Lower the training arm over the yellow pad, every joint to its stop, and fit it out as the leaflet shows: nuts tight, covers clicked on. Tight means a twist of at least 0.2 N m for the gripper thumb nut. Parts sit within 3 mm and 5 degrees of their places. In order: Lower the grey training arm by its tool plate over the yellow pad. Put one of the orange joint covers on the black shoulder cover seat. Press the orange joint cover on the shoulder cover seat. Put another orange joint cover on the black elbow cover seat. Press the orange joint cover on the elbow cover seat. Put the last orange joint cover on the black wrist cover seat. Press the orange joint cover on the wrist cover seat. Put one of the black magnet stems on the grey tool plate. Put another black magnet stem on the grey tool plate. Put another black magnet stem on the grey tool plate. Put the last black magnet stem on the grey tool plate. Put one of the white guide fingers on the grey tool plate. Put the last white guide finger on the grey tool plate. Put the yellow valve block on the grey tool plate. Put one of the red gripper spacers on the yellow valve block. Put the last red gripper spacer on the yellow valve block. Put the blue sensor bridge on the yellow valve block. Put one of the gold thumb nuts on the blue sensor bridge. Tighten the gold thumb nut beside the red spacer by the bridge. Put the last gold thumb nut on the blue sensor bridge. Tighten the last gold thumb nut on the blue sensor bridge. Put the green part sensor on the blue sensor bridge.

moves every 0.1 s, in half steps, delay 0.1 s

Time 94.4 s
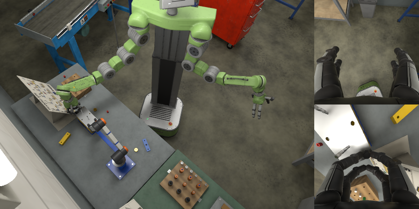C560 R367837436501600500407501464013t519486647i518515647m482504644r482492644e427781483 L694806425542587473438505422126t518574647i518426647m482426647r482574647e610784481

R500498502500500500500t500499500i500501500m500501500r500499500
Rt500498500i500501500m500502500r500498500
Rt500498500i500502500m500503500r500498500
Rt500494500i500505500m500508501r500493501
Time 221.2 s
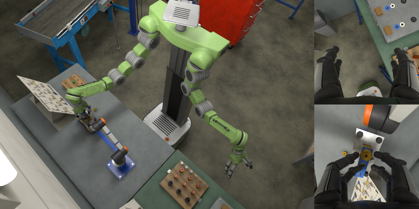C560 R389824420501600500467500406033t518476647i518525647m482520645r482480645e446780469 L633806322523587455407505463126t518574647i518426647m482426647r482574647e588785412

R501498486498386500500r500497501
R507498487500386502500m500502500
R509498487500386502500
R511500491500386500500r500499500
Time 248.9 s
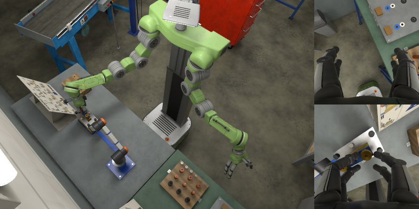C560 R384824433500600500461500592033t518475647i518525647m482524646r482476646e447771477 L633806322523587455407505463126t518574647i518426647m482426647r482574647e588784412

R491498513500414500500
R495500509500448500500
R498498504500482500500
hold
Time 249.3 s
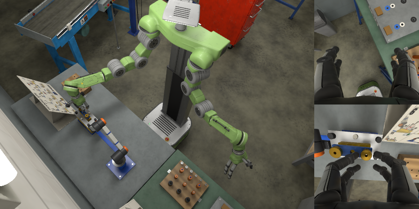C560 R382824435500600500420500560033t518475647i518525647m482524646r482476646e446768478 L633806322523587455407505463126t518574647i518426647m482426647r482574647e588784412

R500498502500500500500
R500500504500498500500t500503500i500497500m500498500r500502500
R500498504500488500500t500508500i500491500m500493500r500507500
R498498504500480500500t500512500i500488500m500489500r500511500
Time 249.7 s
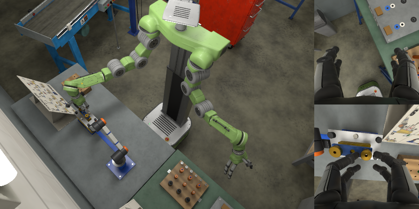C560 R382824435500600500419500558030t518477646i518523647m482523646r482477646e446767478 L633806322523587455407505463126t518574647i518426647m482426647r482574647e588784412

R498498504500484500500t500502500i500496499m500497500r500503500
R500500504t500505497i500490495m500493497r500507497
Rt500511494i500482492m500488494r500512494
R502500502498508500500t500513494i500481491m500486493r500514493
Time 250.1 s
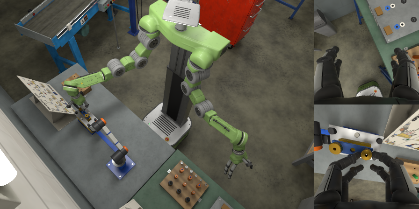C560 R382824435500600500414500551023t518480646i518519646m482514645r482486645e446767478 L633806322523587455407505463126t518574647i518426647m482426647r482574647e588784412

R506498497498546500500t500515495i500479492m500488495r500512495
R511498493500586500500t500514495m500494498r500506498
R511496489500606500500i500480493
R507498487500610500500
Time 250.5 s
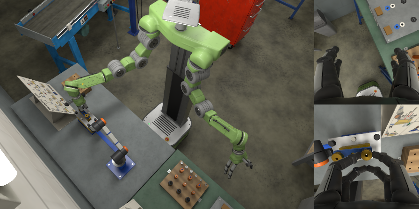C560 R384824434500600500443500582021t518482646i518518646m482506641r482494641e447769478 L633806322523587455407505463126t518574647i518426647m482426647r482574647e588784412

R505498485500612500500
R501498486500610500500
R497498486500610500500
R495498488500610500500
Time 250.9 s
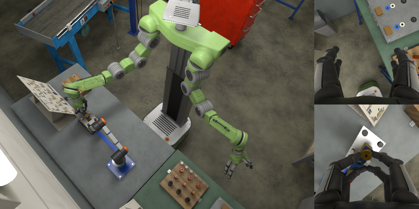C560 R384824430500600500523500597021t518482646i518518646m482506642r482494642e446772475 L633806322523587455407505463126t518574647i518426647m482426647r482574647e588784412

R491498489500612500500
R489498491500612500500
R487498495500610502500
R486498497500610502500
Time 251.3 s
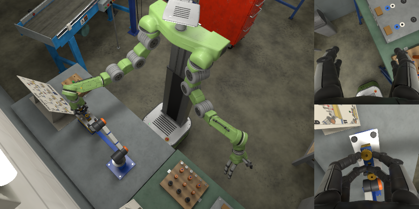C560 R382824427500600500587499549021t518482646i518518647m482506642r482494642e444773473 L633806322523587455407505463126t518574647i518426647m482426647r482574647e588784412

R484498502498610500500
R484498505498610500500
R485498507500612500500
R485498511500612500500
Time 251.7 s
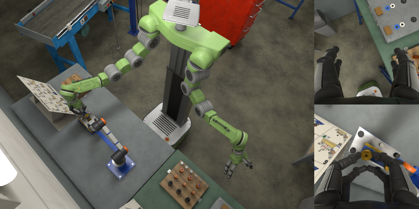C560 R378824427500600500595500469021t518482646i518518647m482506642r482494642e441773472 L633806322523587455407505463126t518574647i518426647m482426647r482574647e588784412

R487498513500610500500
R492498517500610500500
R494498519500610500500
R496498520500612500500
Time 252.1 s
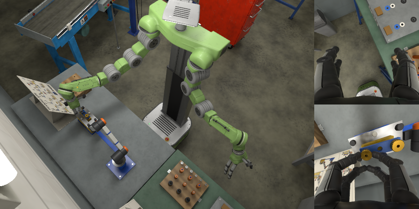C560 R376824429500600500550500413021t518482646i518518647m482506642r482494642e439773472 L633806322523587455407505463126t518574647i518426647m482426647r482574647e588784412

R500498520500610500500
R504498520500610500500
R508498519500610500500
R510498517500610500500
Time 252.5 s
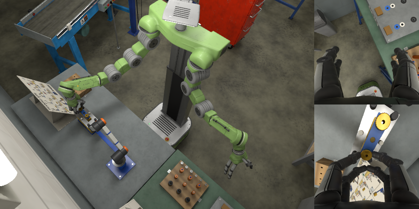C560 R376824433500600500460500408021t518482646i518518647m482506642r482494642e439776474 L633806322523587455407505463126t518574647i518426647m482426647r482574647e588784412

R513498515500610500500
R515498513500610498500
R517498508500610498500
R517498506500604500500
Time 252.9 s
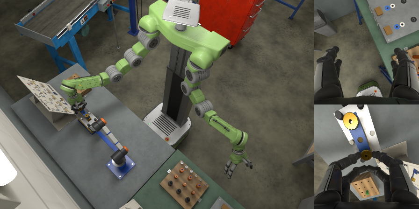C560 R378824435500600500409500458021t518482646i518518647m482506642r482494642e441781476 L633806322523587455407505463126t518574647i518426647m482426647r482574647e588784412

R510498503500564500500
R504498504500522500500
hold
hold
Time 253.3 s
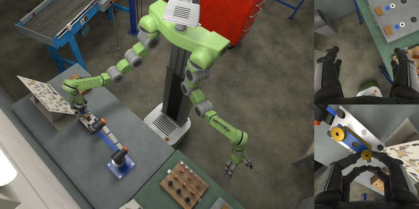C560 R380824436500600500400500506021t518482646i518518647m482506642r482494642e442783477 L633806322523587455407505463126t518574647i518426647m482426647r482574647e588784412

Rt500510496i500484494m500496498r500504498
R500498502500498500500t500504499i500495499m500499500r500501500
R500498502500490500500t500499500i500501500m500501500r500499500
R498498502500476500500t500499500m500501500r500499500
R492500501500440500500t500498500i500501500m500502500r500498500
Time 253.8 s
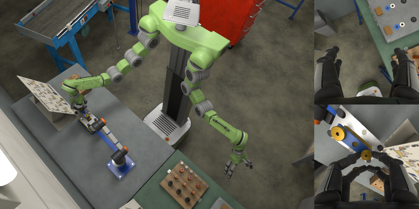C560 R380824436500600500400500503023t518480647i518519647m482507642r482493642e442783476 L633806322523587455407505463126t518574647i518426647m482426647r482574647e588784412

R486498499500402500500t500498500i500502500m500502500r500498500
R485498495500386500500t500496499i500504499m500508501r500492501
R487500493500384500500t500497500m500511503r500489503
R489498491500382500500m500512504r500488504
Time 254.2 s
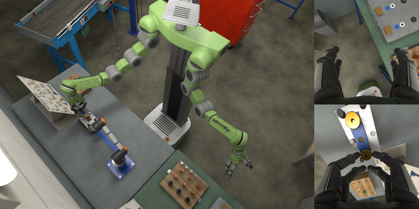C560 R377824435500600500417500444029t518477646i518522647m482510642r482490642e440779476 L633806322523587455407505463126t518574647i518426647m482426647r482574647e588784412

R493498487500382500500i500501500m500509503r500491503
R496498484500384500500m500506502r500494502
R501498486498384500500
R505498485498384500500
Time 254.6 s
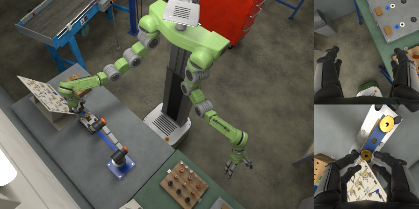C560 R375824431500600500491500400033t518475646i518524646m482522646r482478646e439775474 L633806322523587455407505463126t518574647i518426647m482426647r482574647e588784412

R509498487500384500500m500501500r500499500
R513498489500384500500
R513500493500384500500
R516500495500382502500
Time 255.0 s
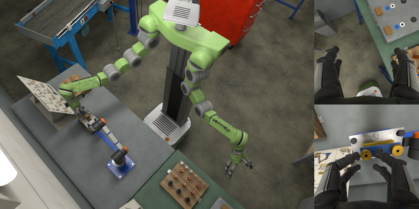C560 R377824428500600500571500430033t518475647i518525646m482524646r482476647e439772472 L633806322523587455407505463126t518574647i518426647m482426647r482574647e588784412

R518498496500382500500
R520498502500382500500
R519498506498384500500
R517500510500384500500
